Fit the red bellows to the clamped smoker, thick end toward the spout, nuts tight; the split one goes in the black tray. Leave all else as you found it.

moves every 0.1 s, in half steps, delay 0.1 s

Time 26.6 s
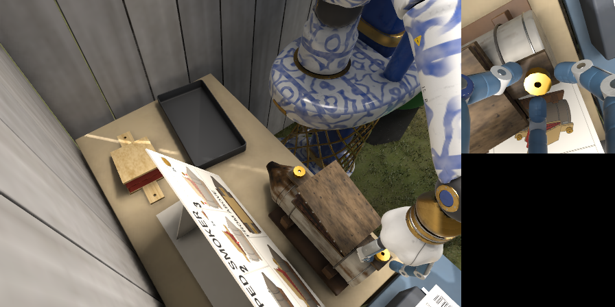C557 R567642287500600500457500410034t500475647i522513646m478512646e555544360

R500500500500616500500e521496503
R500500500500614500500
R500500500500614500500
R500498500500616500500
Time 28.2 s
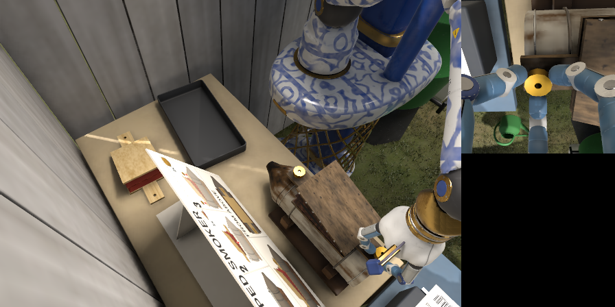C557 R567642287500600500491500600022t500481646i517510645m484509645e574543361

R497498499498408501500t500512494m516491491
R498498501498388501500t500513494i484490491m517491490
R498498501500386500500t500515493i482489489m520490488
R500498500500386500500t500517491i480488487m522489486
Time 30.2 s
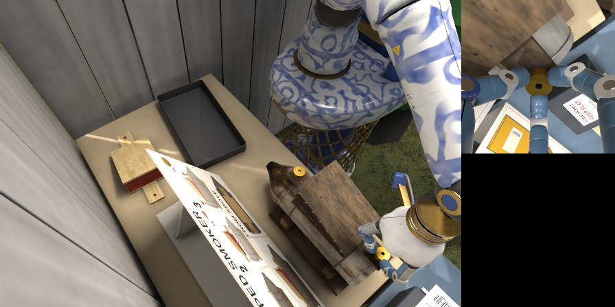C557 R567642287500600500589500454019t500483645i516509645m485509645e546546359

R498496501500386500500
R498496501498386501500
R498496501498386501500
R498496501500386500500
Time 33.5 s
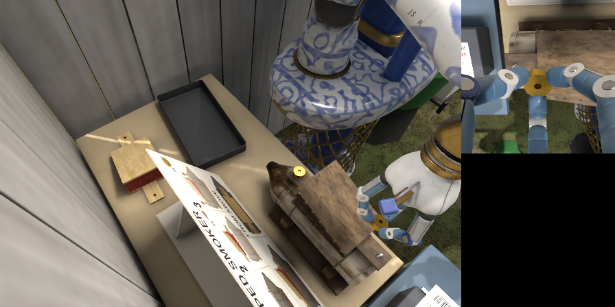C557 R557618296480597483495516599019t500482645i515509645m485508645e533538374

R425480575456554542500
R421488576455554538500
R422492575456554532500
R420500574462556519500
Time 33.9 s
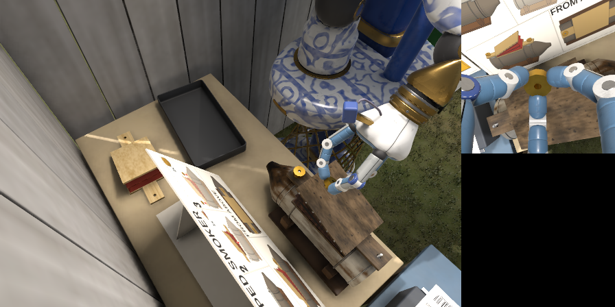C557 R539613312445577468523551583019t500482645i515509645m485508645e548521395

R420508571468556507500
R419520570473556499500
R422534567474556494500
R428552561475556485500
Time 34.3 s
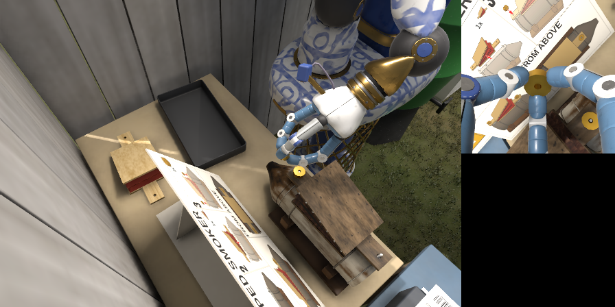C557 R521616328430568477550569553019t500482645i515509645m485508645e553519401

R433566555476554475500
R442578547478554464500e447514490
R452586540480554453500
R460594530482552442500
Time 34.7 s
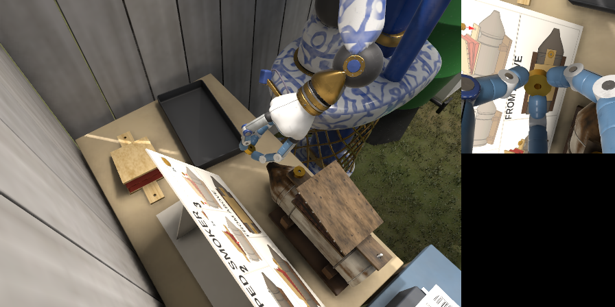C557 R508632340441580492579560513019t500482645i515509645m485508645e545520399

R467598523484550438500
R472602516488548440500
R478604510493544444500
R487600506494538456500
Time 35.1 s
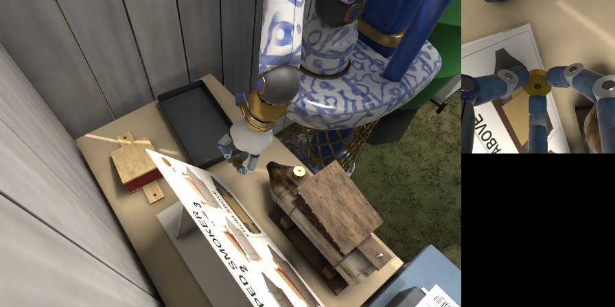C557 R502655344480598500595519475019t500482645i515509645m485508645e525529397

R492592506496532469500
R497570502499520484500
R500548500498510494500
R500532500499504498500
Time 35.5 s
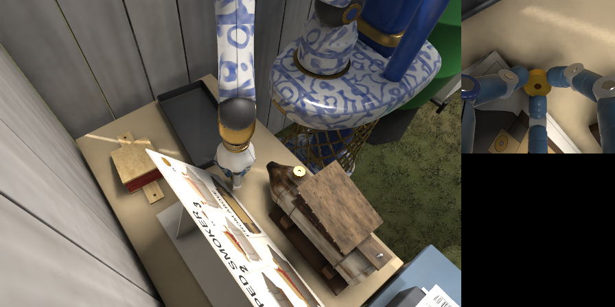C557 R501673345500600500590500455019t500482645i515509645m485508645e506544394

R501522502t500514493i483491490m516491490
R500512500t500505498i494497497m506497497
Rt500499500i501500500m499500500
Rt500498500i501500500m499500500
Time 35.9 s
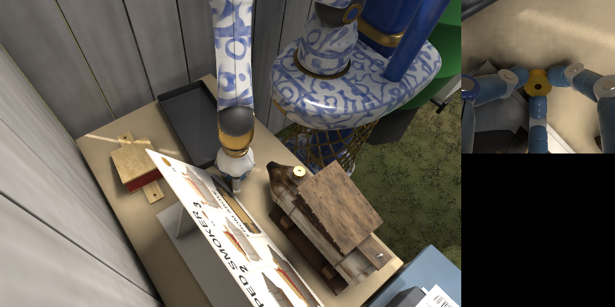C557 R501678345500600500589500454021t500482645i516509645m484509645e504547391

Rt500498500i501501500m499500500
Rt500498500i501501500m498501500
Rt500495500i504503500m495503500
Rt500494501i506504501m494504501
Ri505503501
R500494500t500496501i504502501m496503501
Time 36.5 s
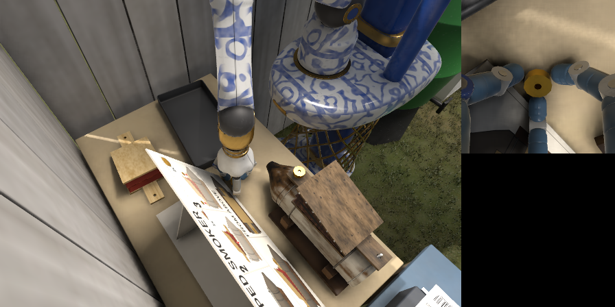C557 R501678345500600500589500455032t500475646i520512645m479512645e504547391

R500478500
R501464502
R499454503
R499444503500512500500
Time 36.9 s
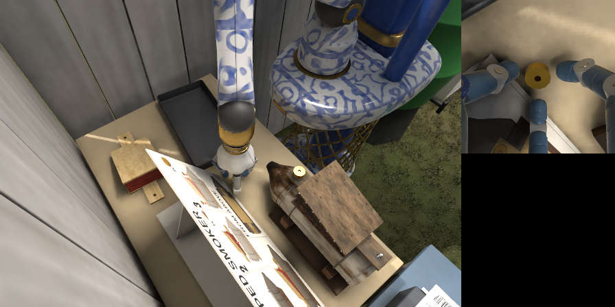C557 R501673345500600500589500454040t500472647i524514646m476514646e506544394

R496428505498536501500
R496416508496562501500
R495408511493582500500
R492408513492596498500
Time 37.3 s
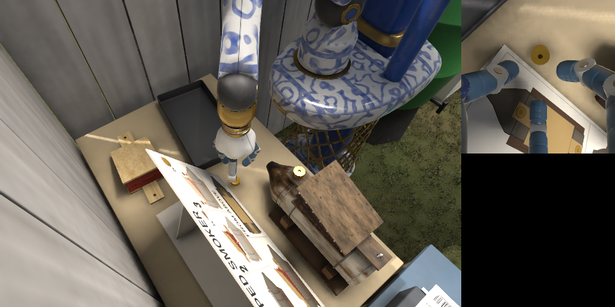C557 R500658346499600498574499433040t500472647i524514646m476514646e514534401

R492412513491602497500
R492416513491604497500
R492420513489604495500
R492424510488602493500
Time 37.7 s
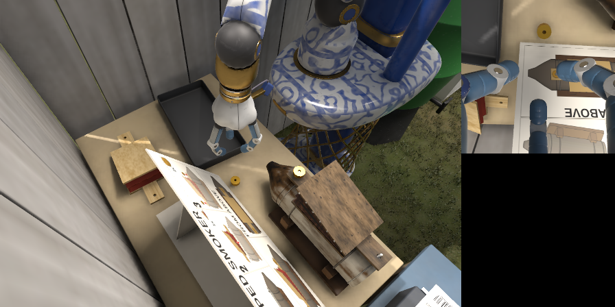C557 R498638349496600493508493401040t500472647i524514646m476514646e531523408

R492428513487602492500
R493432512486602490500
R492432510488600489500
R492432510487600487500
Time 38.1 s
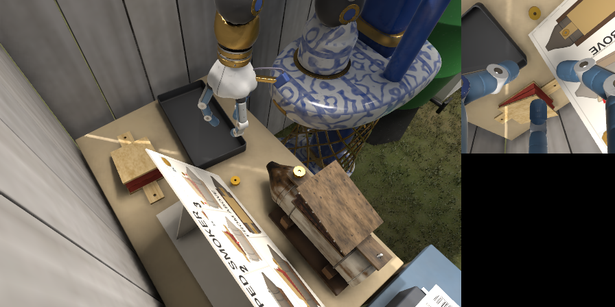C557 R497622351493599487435486426040t500472647i524514646m476514646e546518413

R492434510485600488500
R493432512484600487500
R492432513483600485500
R490436514484598484500
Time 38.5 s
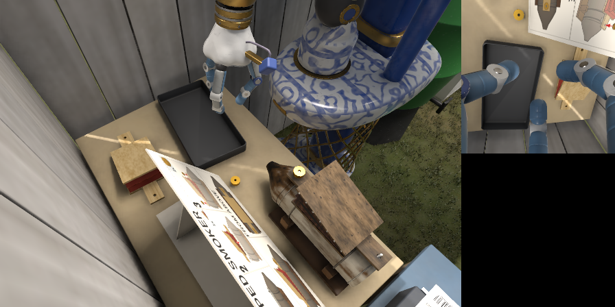C557 R495607353490598482401489494040t500472647i524514646m476514646e557516417

R490440514484590484500
R488452515484580484500
R488478518485568486500
R487510516487566487500
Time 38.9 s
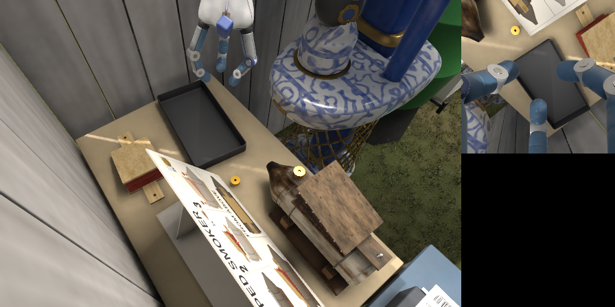C557 R493594357488597477420504559040t500472647i524514646m476514646e564516419

R489546512484578484500
R494572509481590479500
R497586507479594476500
R499592506479592476500
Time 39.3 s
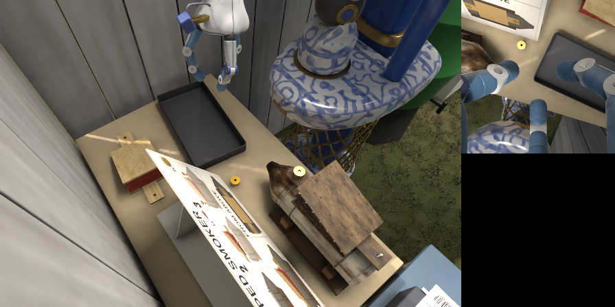C557 R491602359486595473468521592040t500472647i524514646m476514646e564516419

R498592504481584479500
R499582503483570482500
R501560502489546488500
R503538501494524495500
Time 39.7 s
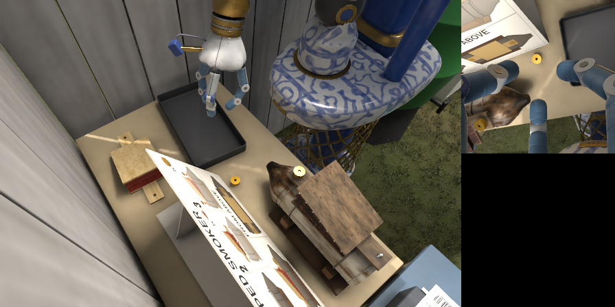C557 R490622360484594469532534588040t500472647i524514646m476514646e555516417

R502516499496510498500
hold
hold
B499501500
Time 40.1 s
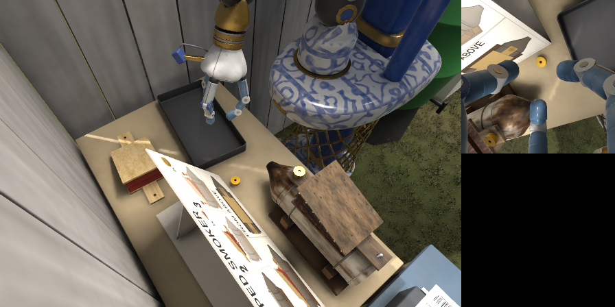C557 R491627360483593468544536583040t500472647i524514646m476514646e552516417

B497505500
R501500502 B495511500
B491518500
B488523500
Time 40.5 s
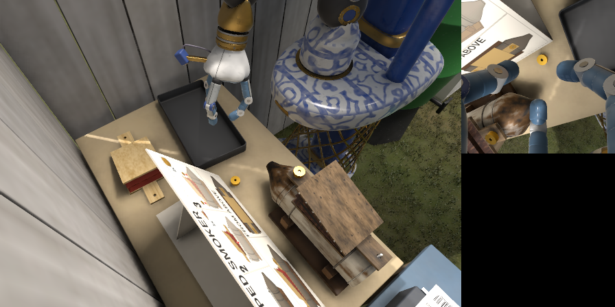C557 R493627359484593468543536583040t500472647i524514646m476514646e555516416

B485528500
B483532500
B482535500
B481536500
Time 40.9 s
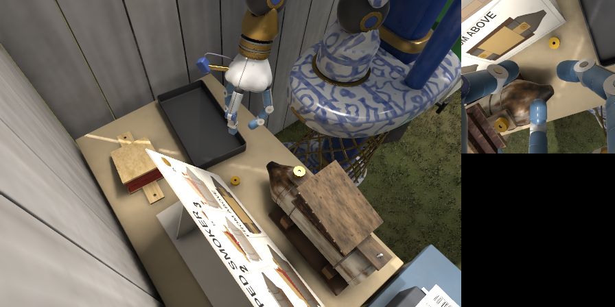C557 R504627352483593468543536583040t500472647i524514646m476514646e566516409

B481537500
B481536500
B483533500
B485529500
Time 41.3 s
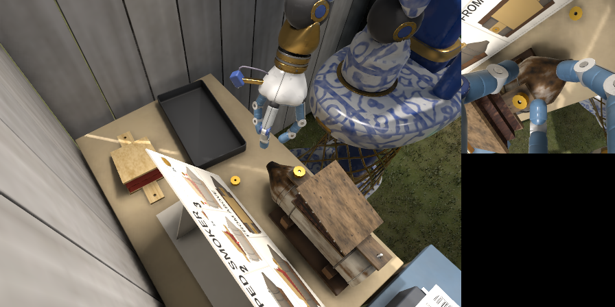C557 R520627342483593468543536583040t500472647i524514646m476514646e582516399

B487525500
B490519500
B493513500
B496507500
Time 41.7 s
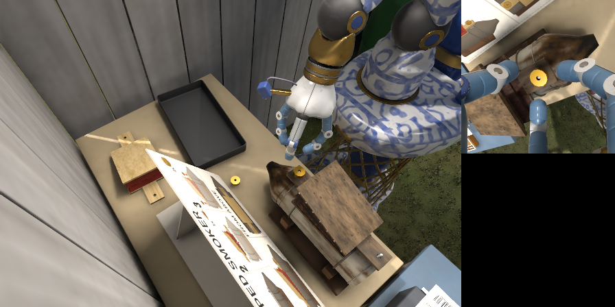C557 R531627336483593468543536583040t500472647i524514646m476514646e592516393

hold
hold
R504512499t500502500
R512526499t500503499i498499499m502499499
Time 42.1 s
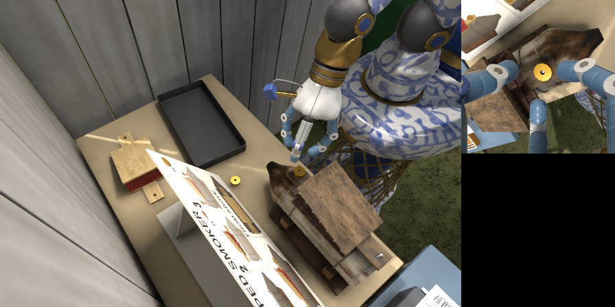C557 R532627335483593468543536583040t500472647i524514646m476514646e594516392

R514538495t500510497i489494496m510494496
R514548493t500503500i497499501m503498501
R508546487t500506498i493496498m506496498
R501538487t500498501i503502502m497502502
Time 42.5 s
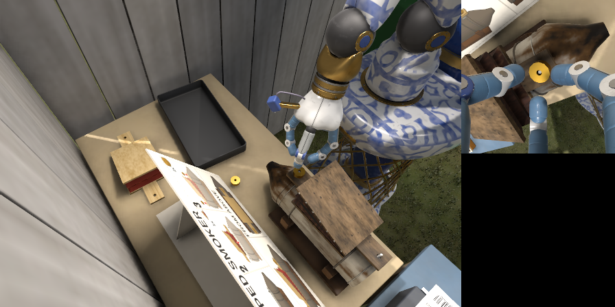C557 R535635334484593468543536583027t500479645i518510644m481511644e589517391

R498528489t500503501i498499501m502499501
R497520492t500501502
R499510496t500503501
Rt500505500i496498500m504498500
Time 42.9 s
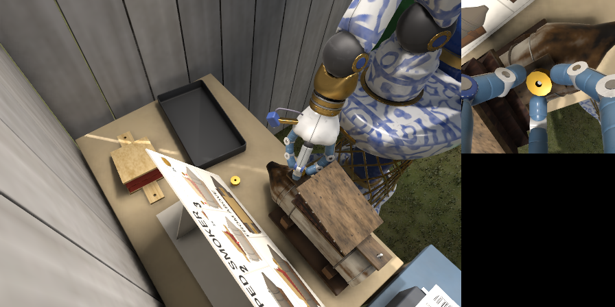C557 R535642332484593468543536583026t500480646i518511646m481511646e581519388

Rt500505500i501500500m499500500
R498500501500494500500t500505500m499500500
R498502501498466501500t500504498i494497497m506497497
R497502502496438501500t500511494i483491492m517490492
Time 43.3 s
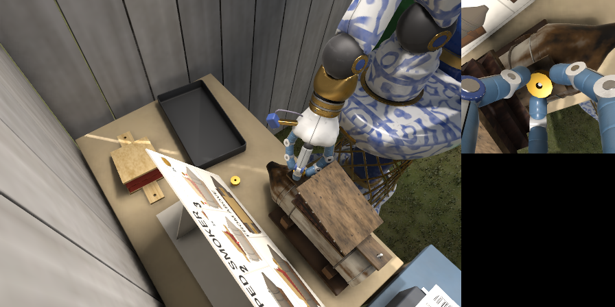C557 R535642332484593468542536584024t500484647i518510647m481511647e581519389

R497500502493420500500t500518489i475486485m526486484e433522558
R497500502493408500500t500520488i475485483m528486482
R494500499492402498500t500515491i475485483m527487483
R496500498494402499500
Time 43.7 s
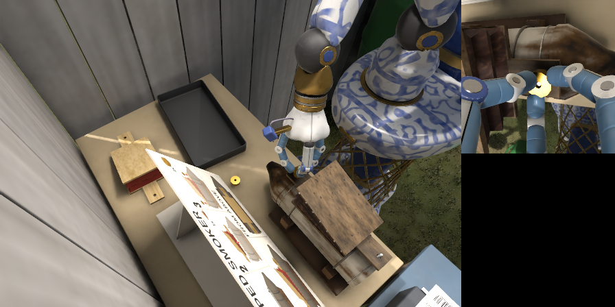C557 R535642332504592461491540591015t500490643i515509646m483507646e568524399

R496498498497402499500i475486484e426548512
R497498495500402500500
R499498496501402502500
R501498494502402506500
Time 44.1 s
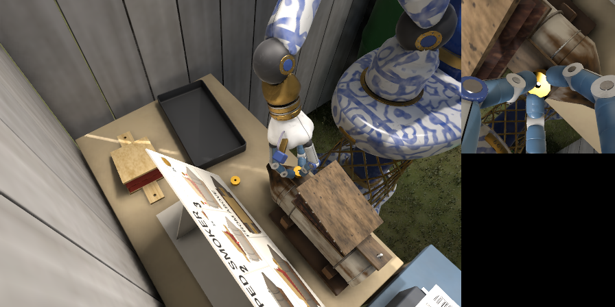C557 R535642332532591472432542560015t500489644i515508645m483506646e552534401

R502498496503402508500e464534464
R505498497501402509500
R503500498500426507500
R503500501501464504500
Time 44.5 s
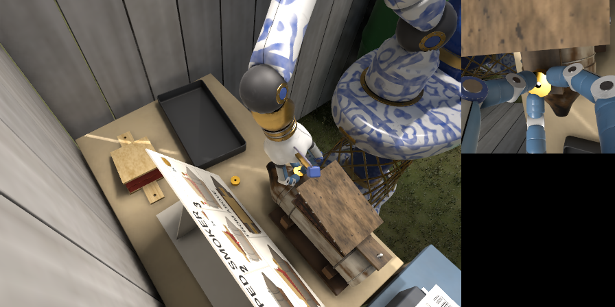C557 R535642332538593500407538497015t500490644i515509646m483507646e544541394

hold
hold
Rt500511494i481488489m520491489
R501500502502508499500t500504498i493496497m507497497
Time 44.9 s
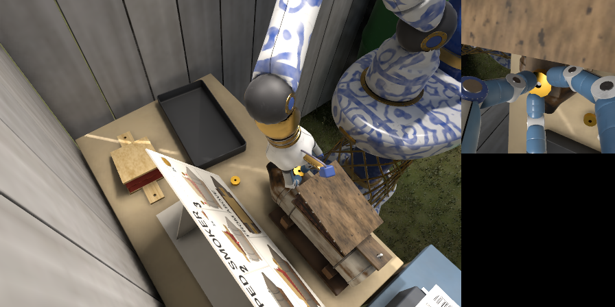C557 R535642332536593506408536482015t500490643i515509646m483507646e543542392

R499502503500542490500t500499500i501500500m499500500
R497502507499578481500t500498500i501501500m499501500e498502543
R497502509497594478500t500498500m499501499
R497500509495598482500t500497500i500502499m498501499
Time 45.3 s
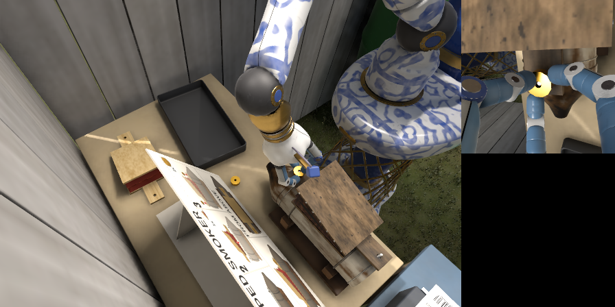C557 R535642332543590494410543510018t500489643i518509647m481508646e543542396

R500498510494600487500t500496500i501502499m497501500
R504500509494600495500i502502499m499501500e555456552
R507500507499600498500i502501500e567450534
R508498504504600502500t500495502m500502501
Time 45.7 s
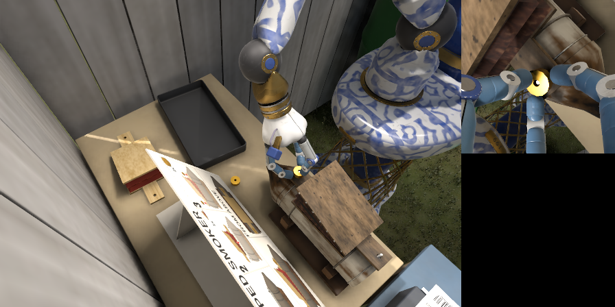C557 R534642333534585460444552565023t500485643i518511646m479509646e551536407

R508500502509600503500t500494502i501500501
R509502499516596502500t500497503i500499501m502501501
R505500497517580500500t500501502i497498501m505499500
R504500495516564499500
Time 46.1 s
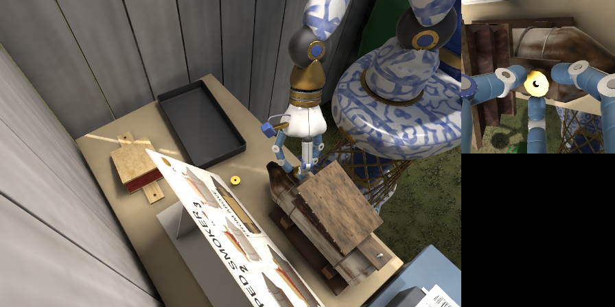C557 R535642333499589454503546589027t500479646i520511646m481510646e569524402

R501500494514558495500t500505500i496498500m499501500
R498498494511544498500t500501500i495497500
R498498497506520501500t500502499i498499499m500499500
Rt500508496i489493494m513492494
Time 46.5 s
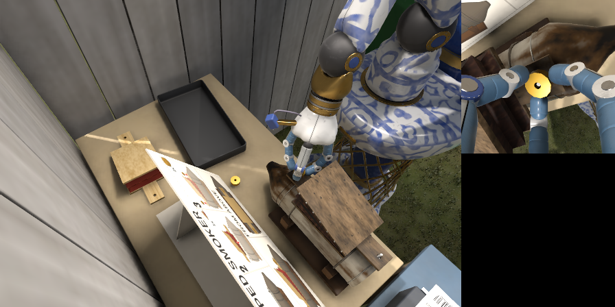C557 R535642332484593467542536583023t500482647i517510647m482511646e581519388

R500500500t500516492i480488487m521488489
R500500500500482500500i482490489
R498500501496450501500i481489489m520488489e460510537
R496502501494426502500t500511494i478488486m522488487
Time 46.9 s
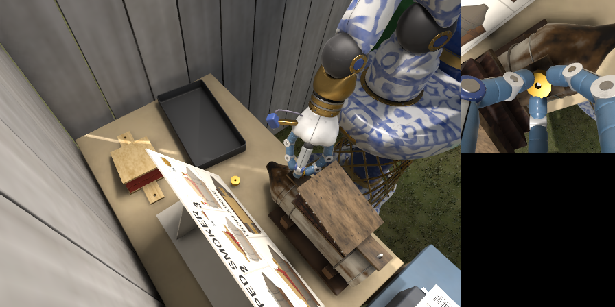C557 R535642332485593467539536585015t500489643i515508646m484509646e581519389

R494502499493414500500t500512494i477487485m523487486e428526554
R496500498493408500500t500514491i476486483m525487483
R495500496494404499500t500514492i475486483m525487484
R497500495497404499500
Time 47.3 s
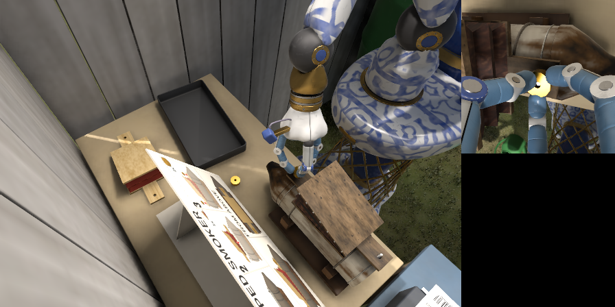C557 R535642332508591460483541590015t500489644i515508646m484508646e567524399

R498500494498404501500e430544504
R498500494500404500500
R501500494502406503500
R503500493502406506500
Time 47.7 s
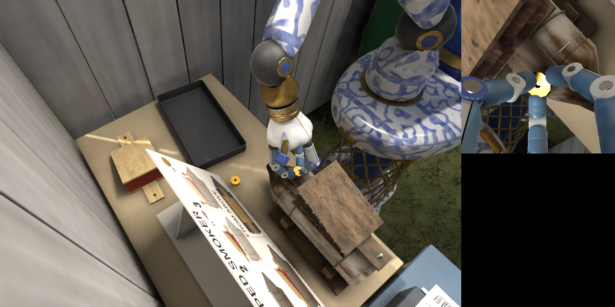C557 R535642332533591475428542555014t500489644i515508646m484508646e551534400

R504502495500404507500e466534465
R504502495500414507500t500510494i482490489m518490490
R503502498502450506500t500503499i494497498m506497498
R503502501500492500500t500499500i501500500m500501500
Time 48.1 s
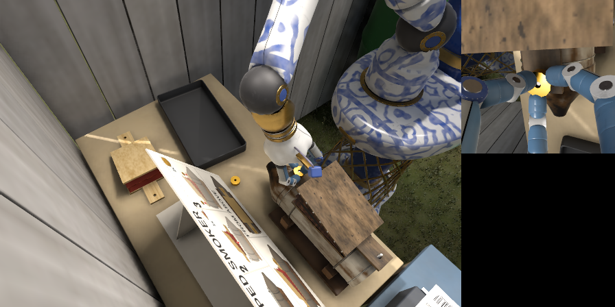C557 R535642332538593501407538497015t500489644i515508646m484509646e545541392

R499502506499540488500i501500500m499501500
R496502508498578479500t500497500i501500499m499500499e494502545
R496502508495592479500t500497500i501501499m498500499
R500500510492594484500t500495500i502502499m497501499
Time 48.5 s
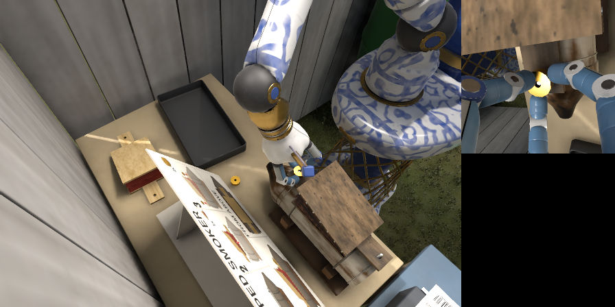C557 R534642332543590491412544518019t500488644i518509647m482510646e544541396

R502498511493596490500
R504498509496596493500t500495501i502502500m499501500
R506500505500596500500t500495502i501501501m500500501e568452526
R508500504505596504500t500495502i501501501m500500501
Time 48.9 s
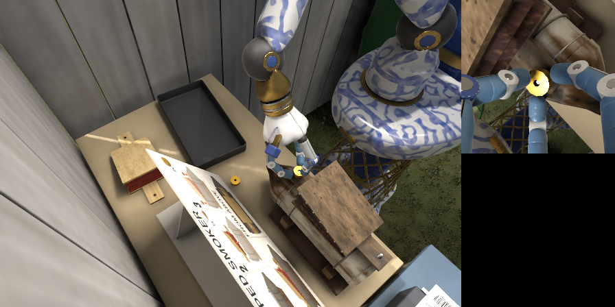C557 R534642333532585459448552568025t500483644i519510646m480511645e552534406

R510500500511596502500t500496502
R508500497516592502500t500500501i498499500m501500500
R505500497517576500500t500503501i496498500m503498501
R504500495515562497500t500504500i496498500
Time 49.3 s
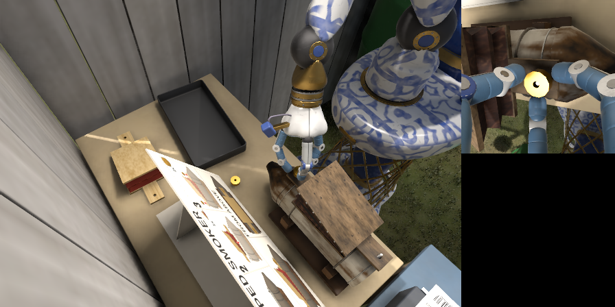C557 R535642332498589455506545589029t500478646i520511646m481511646e570523400

R501498494514556495500t500504500i496498500m500500501
R498498494509538499500t500501500i496498500m498501500
Rt500499500i498499500
R500500500503502501500t500505498i492495496m509494496
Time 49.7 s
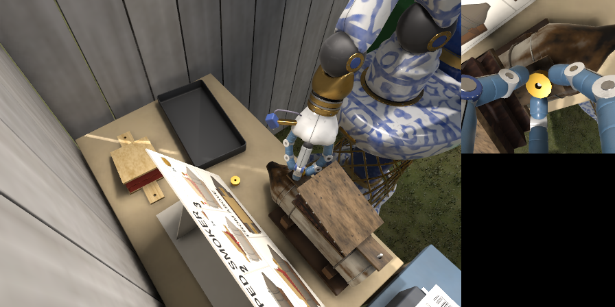C557 R535642332484593467542537583023t500482646i517510647m481511647e581519388

Rt500514493i482489489m520488490
R500500500500500500500t500521489i474485482m528484483
Rt500518490i474485482
Rt500512493i475487483m525486484
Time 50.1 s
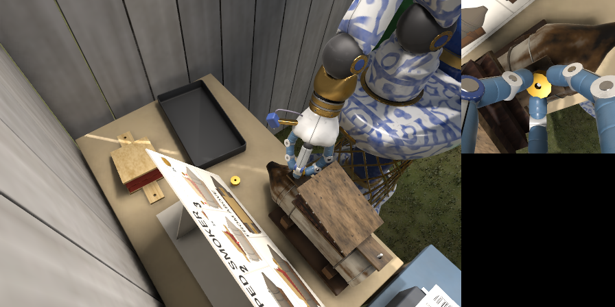C557 R535642332483593468543536583015t500489643i515508646m484509646e582519388

hold
R497502499500476500500
R497502499497442502500i475486483e454510539
R496502501494422502500t500513493
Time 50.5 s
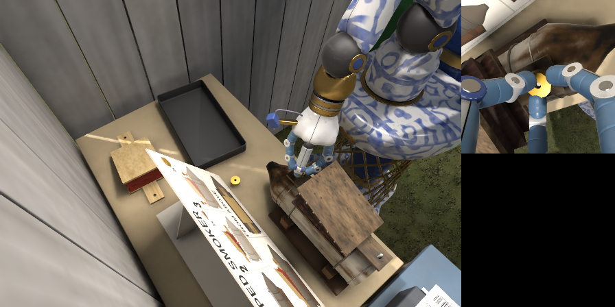C557 R535642332485593467538536585015t500489643i515508646m484509646e581519389

R494502499493412500500i475487483
R496502498493406500500
R495502496494402499500
R497500495497402499500e425544515
